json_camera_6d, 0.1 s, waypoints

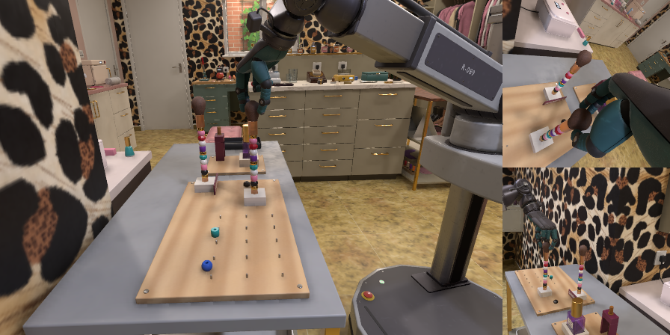R 5 -128 613, 3 94 35, -61 -26 75, 35, tips 15 23 122, 23 72 123, 6 74 123, -9 31 78, -18 32 70. Base. Camera 316, -2 -94 -35
{"arm": {"position": [0.005, -0.128, 0.613], "rotation": [-0.789, 0.236, -0.567, -0.614, -0.260, 0.745], "gripper": 0.035, "thumb": [0.015, 0.023, 0.122], "index": [0.023, 0.072, 0.123], "middle": [0.006, 0.074, 0.123], "ring": [-0.009, 0.031, 0.078], "little": [-0.018, 0.032, 0.070]}, "base": [0.000, 0.000, 0.000]}

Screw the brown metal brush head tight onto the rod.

{"arm": {"position": [0.005, -0.129, 0.613], "rotation": [-0.239, 0.348, -0.907, -0.971, -0.061, 0.232], "gripper": 0.037, "thumb": [0.015, 0.022, 0.122], "index": [0.024, 0.074, 0.123], "middle": [0.006, 0.074, 0.123], "ring": [-0.008, 0.031, 0.077], "little": [-0.018, 0.032, 0.070]}, "base": [0.000, 0.000, 0.000]}
